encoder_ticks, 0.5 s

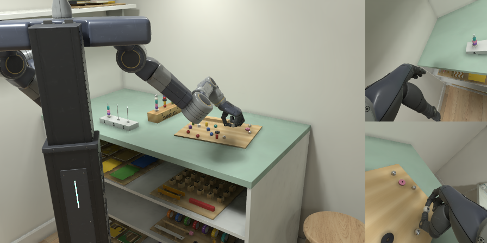R joints 97 50 -81 76 10 -86 88, 290 -659 57, -1 -4 -100, -34 -94 4, 5, tips 18 32 106, 18 60 108, 6 44 65, -10 42 58, -22 41 52. L joints -43 41 52 112 -24 -98 -24, 495 182 218, 0 0 -100, -100 0 0, 96, tips 15 12 123, 21 -106 124, 4 -106 125, -13 -107 122, -28 -104 102. Torso joints 633. Base. Camera -1185 -183 683, 92 -15 -36, -17 -99 -2
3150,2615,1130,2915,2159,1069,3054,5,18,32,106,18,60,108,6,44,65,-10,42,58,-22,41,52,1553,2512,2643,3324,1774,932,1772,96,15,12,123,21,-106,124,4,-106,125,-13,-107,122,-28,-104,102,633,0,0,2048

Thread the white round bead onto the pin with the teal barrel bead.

3133,2584,1042,3105,2143,1031,3010,0,18,34,105,18,57,106,6,44,65,-10,42,57,-21,41,53,1552,2511,2643,3324,1774,933,1773,96,15,12,123,21,-106,124,4,-106,125,-13,-107,122,-28,-104,102,633,0,0,2048
